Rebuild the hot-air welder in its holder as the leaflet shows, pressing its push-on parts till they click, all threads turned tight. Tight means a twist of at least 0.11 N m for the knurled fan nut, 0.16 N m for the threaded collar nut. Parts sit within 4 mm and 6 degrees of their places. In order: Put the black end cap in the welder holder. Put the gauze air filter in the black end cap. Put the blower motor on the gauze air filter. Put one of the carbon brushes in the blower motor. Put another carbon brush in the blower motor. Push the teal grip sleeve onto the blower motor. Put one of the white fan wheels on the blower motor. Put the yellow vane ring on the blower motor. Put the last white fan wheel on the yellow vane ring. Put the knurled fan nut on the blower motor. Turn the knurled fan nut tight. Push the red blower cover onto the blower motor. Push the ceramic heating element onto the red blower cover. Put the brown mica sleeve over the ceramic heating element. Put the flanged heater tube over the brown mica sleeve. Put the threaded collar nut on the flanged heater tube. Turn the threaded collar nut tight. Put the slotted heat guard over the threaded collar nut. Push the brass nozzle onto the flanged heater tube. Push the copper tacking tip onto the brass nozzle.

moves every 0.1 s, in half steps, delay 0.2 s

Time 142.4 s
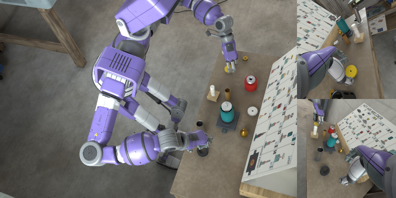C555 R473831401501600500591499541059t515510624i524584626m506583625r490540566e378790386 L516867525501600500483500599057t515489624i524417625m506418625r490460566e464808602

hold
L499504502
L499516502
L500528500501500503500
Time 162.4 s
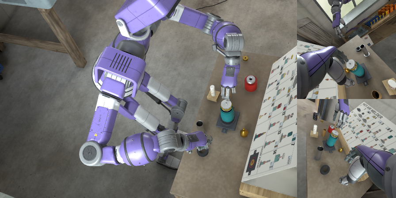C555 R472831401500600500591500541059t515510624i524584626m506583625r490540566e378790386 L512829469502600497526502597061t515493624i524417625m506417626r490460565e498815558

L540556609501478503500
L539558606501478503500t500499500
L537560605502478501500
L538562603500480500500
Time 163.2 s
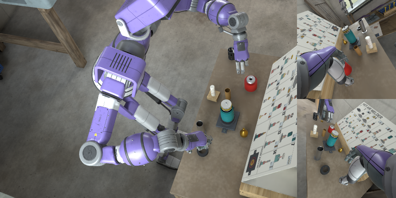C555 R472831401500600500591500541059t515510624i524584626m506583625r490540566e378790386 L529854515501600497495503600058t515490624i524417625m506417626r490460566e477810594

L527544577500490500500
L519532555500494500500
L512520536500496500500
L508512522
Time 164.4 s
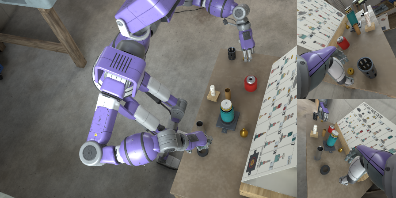C555 R472831401500600500591500541059t515510624i524584626m506583625r490540566e378790385 L537867538500600497484503599058t515490624i524417625m506417626r490460566e473808598

L498528499t500495500i500505500m500505500
L500520500500500500500t500496500i500505500m500504500
Lt500496500i500505500m500504500
Lt500496500i500505500m500505500
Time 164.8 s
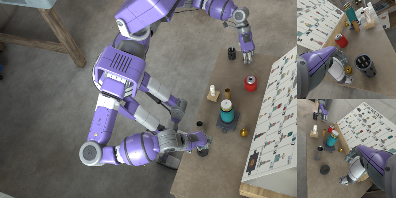C555 R472831401500600500591500541059t515510624i524584626m506583625r490540566e378790385 L537872538500600497484503599047t515484624i524423625m506423625r490460566e473811597

Li500505500m500505500
Lt499495500i500505500m500505500
Li500505500m500505500
Lt499495500i500505500m500505500
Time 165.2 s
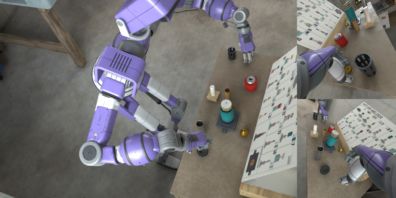C555 R472831401500600500591500541059t515510624i524584626m506583625r490540566e378790386 L537872538500600498484502599039t516483624i524429625m506429625r490460566e473811596

Lt500495500i500505500m500505500
Lt500494500i500505500m500505500
L498504499t500494500i500505500m500505500
Lt500493499i500505500m500505500
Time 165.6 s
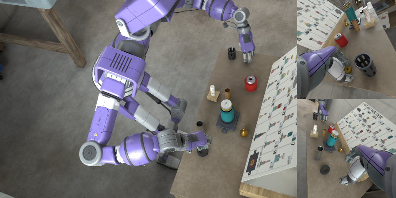C555 R472831401500600500591500541059t515510624i524584626m506583625r490540566e378790386 L537872538500600498484502599030t515480625i524435625m506435625r490460566e473811596

Lt500493499i499505500m500505500
Lt500493499i499505500m500505500
Lt500499500m501500500
Lt500494499i500502499m500501499r500500499
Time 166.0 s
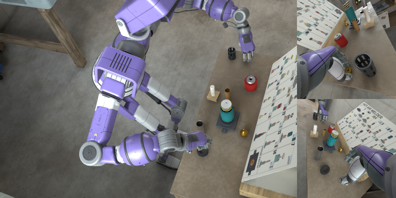C555 R472831401500600500591500541059t515510624i524584626m506583625r490540566e378790386 L537872538500600498484502599021t515476624i524440626m506440626r490460566e473811596

Lt501488497i499504498m500504498r500500497
Lt501483496i499506498m499506497
Lt501485496i499506498r500500497
Lt501485496i499507497m500507497r500500497
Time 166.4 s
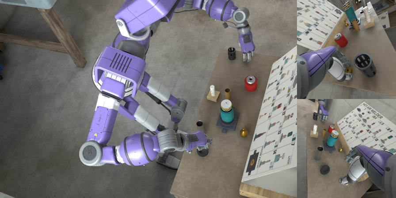C555 R472831401500600500591500541059t515510624i524584626m506583625r490540566e378790386 L537872538500600498484502599019t515474624i524441625m506440625r490460564e473811596

hold
L500500500i499507498r500500497
L500496500r500499497
L499482497
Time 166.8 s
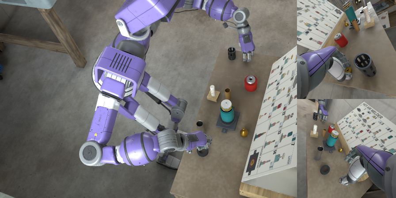C555 R472831401500600500591500541059t515510624i524584626m506583625r490540566e378790385 L537872538500600498484502599018t515474624i524441625m507440625r490460561e473811596

L497464493r500499497
L490448472
L481438448
L473434423r500499499
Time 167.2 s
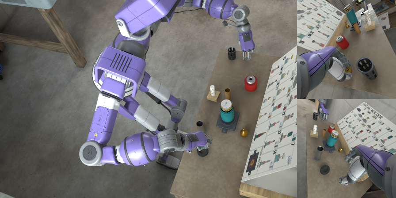C555 R472831401500600500591500541059t515510624i524584626m506583625r490540566e378790385 L536866535500600497484503599018t515474624i524441625m507440625r490458557e473808598

L467440410
L463446398
L465452399
L463454395
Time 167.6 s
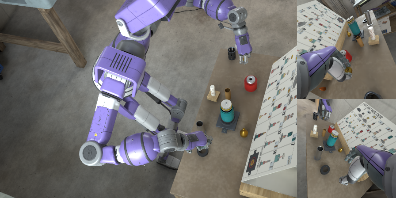C555 R472831401500600500591500541059t515510624i524584626m506583625r490540566e378790385 L530853517501600498484502599018t515474624i524441625m507440625r490457556e477809595

L461456394e533538431
L463460395
L460460391497500501500
L462460392
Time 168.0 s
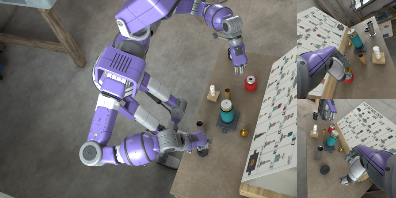C555 R472831401500600500591500541059t515510624i524584626m506583625r490540566e378790385 L521843494500600498484502599018t515474624i524441625m507440625r490457556e485817580

L462462392
L463462395
L462462397
L466466412
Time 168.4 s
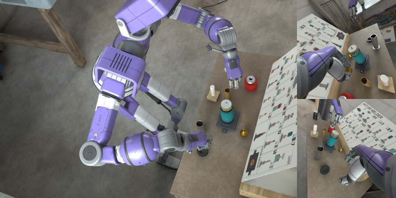C555 R472831401500600500591500541059t515510624i524584626m506583625r490540566e378790385 L513835471500600497484503599018t515474624i524441625m507440625r490457556e492821560

L473474431
L482482450
L490488467t502486496r500499500
L493494481
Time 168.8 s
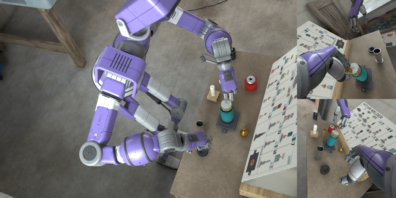C555 R472831401500600500591500541059t515510624i524584626m506583625r490540566e378790385 L507829455500600497484503599018t515474624i524441625m507440625r490457556e495820543

L497496491
L498498496
hold
hold
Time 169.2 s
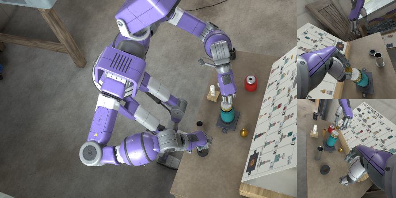C555 R472831401500600500591500541059t515510624i524584626m506583625r490540566e378790385 L506828452500600497484503599018t516473624i524441626m507440625r490456556e496819540

hold
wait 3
L500512500503500499500
L500524500
L499524502
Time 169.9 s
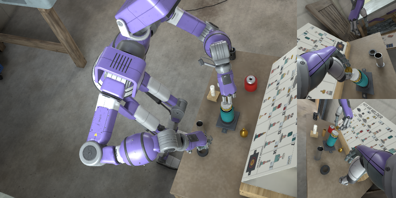C555 R472831401500600500591500541059t515510624i524584626m506583625r490540566e378790385 L506829452500600497484503599018t516473624i524441626m507440625r490456556e495820540

L499520502
L500516500
L500512500
hold
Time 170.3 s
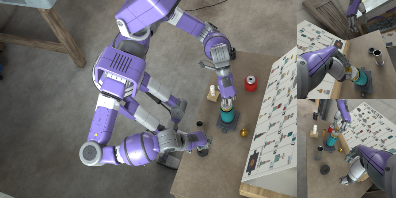C555 R472831401500600500591500541059t515510624i524584626m506583625r490540566e378790385 L506834452500600498484502599018t516473624i524441626m507440625r490456556e494821542

hold
hold
L500502500
hold
L500502500
